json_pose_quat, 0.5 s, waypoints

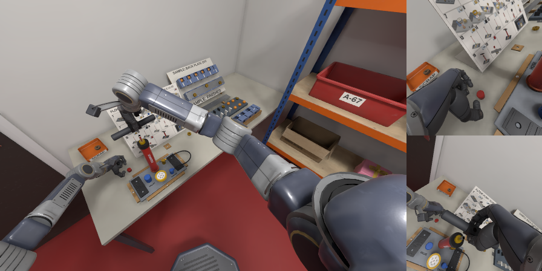R 596 102 1091, 0 0 -100, 92 40 0, 20, tips 15 28 124, 23 63 126, 6 64 125, -10 43 56, -22 42 51. L 628 241 784, -3 -34 -94, -100 8 0, 22, tips 17 -21 106, 17 -72 107, 6 -44 74, -10 -40 66, -21 -39 59. Base. Camera 110 -23 1500, 64 -21 -74, -31 -95 0
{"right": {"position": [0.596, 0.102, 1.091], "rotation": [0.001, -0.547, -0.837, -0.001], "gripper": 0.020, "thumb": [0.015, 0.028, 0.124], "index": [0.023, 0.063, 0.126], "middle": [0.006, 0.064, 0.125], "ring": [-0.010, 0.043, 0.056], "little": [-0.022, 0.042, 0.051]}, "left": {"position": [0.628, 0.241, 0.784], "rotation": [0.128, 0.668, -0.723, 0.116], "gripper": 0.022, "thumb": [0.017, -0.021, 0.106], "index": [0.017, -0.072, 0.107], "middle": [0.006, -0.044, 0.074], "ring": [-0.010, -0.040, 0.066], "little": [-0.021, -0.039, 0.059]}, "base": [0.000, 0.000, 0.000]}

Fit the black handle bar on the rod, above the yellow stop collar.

{"right": {"position": [0.584, 0.098, 1.067], "gripper": 0.005, "thumb": [0.019, 0.058, 0.112], "index": [0.021, 0.046, 0.119], "middle": [0.005, 0.051, 0.119], "ring": [-0.010, 0.042, 0.056], "little": [-0.021, 0.042, 0.051]}, "left": {"position": [0.627, 0.242, 0.784], "rotation": [0.125, 0.669, -0.723, 0.117], "index": [0.016, -0.072, 0.107]}}
